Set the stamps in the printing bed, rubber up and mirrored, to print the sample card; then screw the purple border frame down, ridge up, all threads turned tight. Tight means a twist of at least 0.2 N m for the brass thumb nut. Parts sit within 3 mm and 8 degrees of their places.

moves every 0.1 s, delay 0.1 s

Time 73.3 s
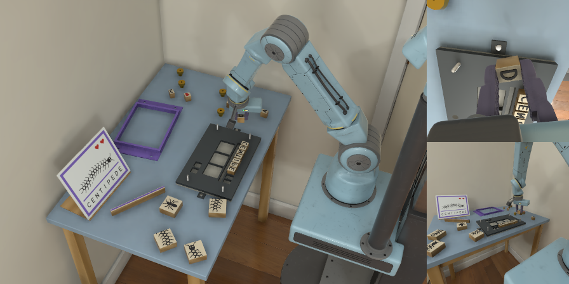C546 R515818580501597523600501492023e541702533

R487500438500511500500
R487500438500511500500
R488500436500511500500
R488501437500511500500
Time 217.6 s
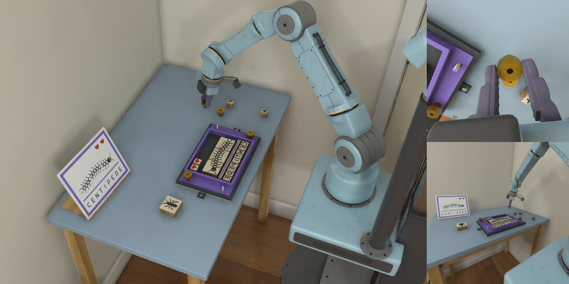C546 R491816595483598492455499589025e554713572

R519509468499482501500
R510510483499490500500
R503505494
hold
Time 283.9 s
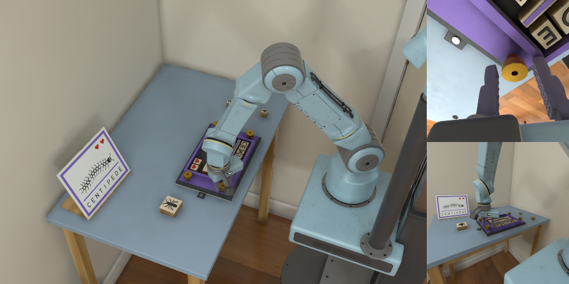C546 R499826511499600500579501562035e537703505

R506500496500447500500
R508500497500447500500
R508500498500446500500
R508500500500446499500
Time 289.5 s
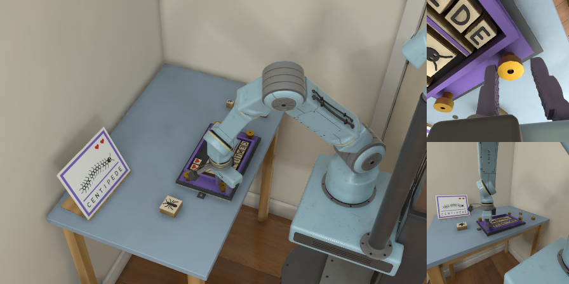C546 R500826516499600501567501425034e537706492

R507469500500484500500
R514460499500471499500
R518457498500463499500
R520455498500459500500
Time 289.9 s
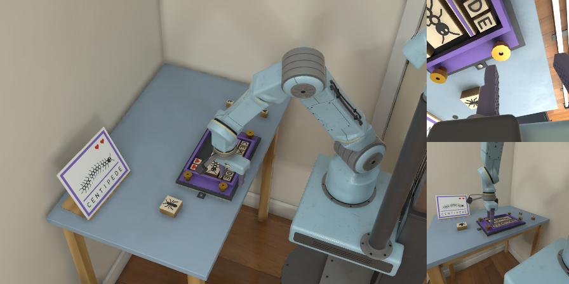C546 R504812515499600500585501448060e547698494

R520456498500459500500
R519461498500463499500
R514470499501471499500
R510478499501479499500
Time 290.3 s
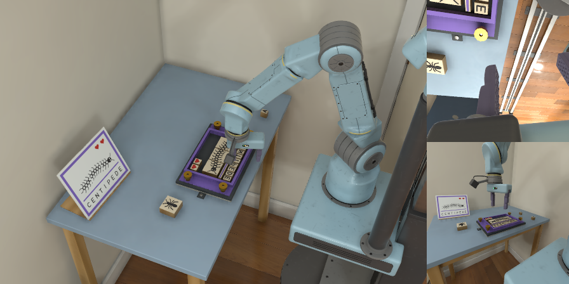C546 R512794515499600500600501503060e568687502

R505489499500490499500
R501497499500496500500
R500500500
hold
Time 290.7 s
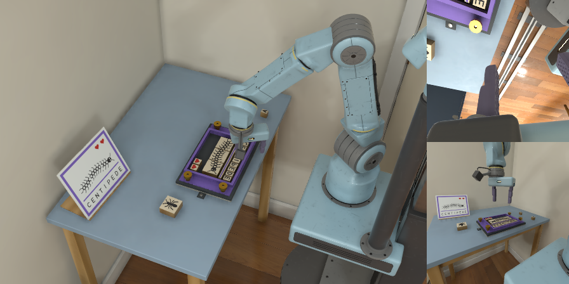C546 R514790514499600500599501517060e575684506

hold
hold
hold
hold
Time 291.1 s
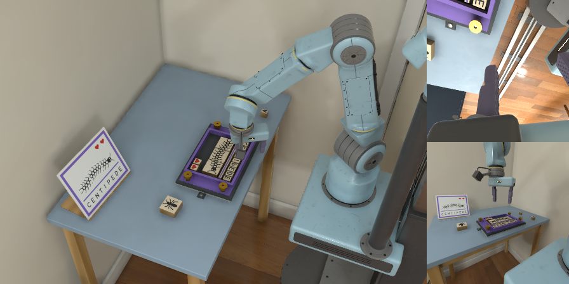C546 R514789515499600500599501517060e575684506

hold
hold
hold
hold
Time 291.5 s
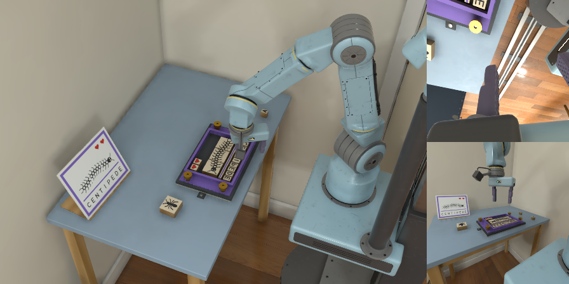C546 R514790515499600500599501517060e575684506

done
